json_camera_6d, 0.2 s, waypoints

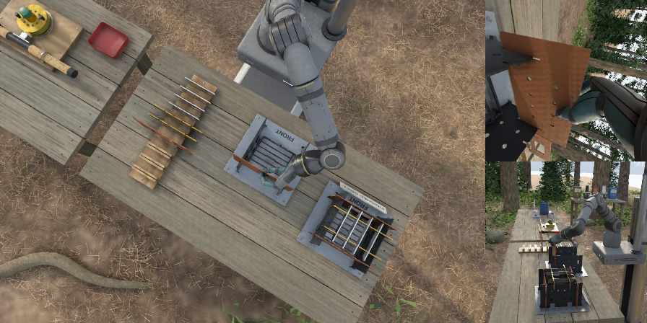R 66 33 952, -70 -26 67, -44 89 -10, 0, tips 13 36 104, 18 45 105, 4 45 105. Base. Camera 1919, 0 -14 -99
{"arm": {"position": [0.066, 0.033, 0.952], "rotation": [0.569, 0.363, 0.738, -0.436, 0.894, -0.104], "gripper": 0.000, "thumb": [0.013, 0.036, 0.104], "index": [0.018, 0.045, 0.105], "middle": [0.004, 0.045, 0.105]}, "base": [0.000, 0.000, 0.000]}

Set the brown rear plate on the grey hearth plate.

{"arm": {"position": [0.066, 0.034, 0.959], "rotation": [0.569, 0.363, 0.738, -0.436, 0.894, -0.103], "gripper": 0.000, "thumb": [0.016, 0.068, 0.085], "index": [0.016, 0.023, 0.093], "middle": [0.004, 0.034, 0.099]}, "base": [0.000, 0.000, 0.000]}
